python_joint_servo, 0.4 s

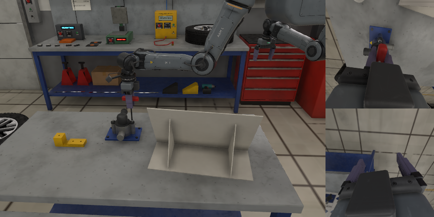R joints 15 -3 -8 91 -3 -100 11, 526 -170 1101, 9 1 -100, 0 -100 -1, 94. L joints 4 18 58 76 58 -97 135, 183 690 1034, 0 0 -100, -96 30 0, 22. Torso joints 718. Base. Camera -866 709 1554, 87 -14 -47, -17 -98 -2
right.servo_j([0.256, -0.046, -0.135, 1.586, -0.051, -1.752, 0.191])
right.gripper.move(0.094)
left.servo_j([0.072, 0.311, 1.020, 1.327, 1.016, -1.687, 2.354])
left.gripper.move(0.022)
torso.move(0.718)
base.move(0.000, 0.000, 0.000)

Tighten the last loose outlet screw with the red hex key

left.servo_j([0.056, 0.254, 1.105, 1.406, 0.603, -1.685, 1.749])
left.gripper.move(0.000)
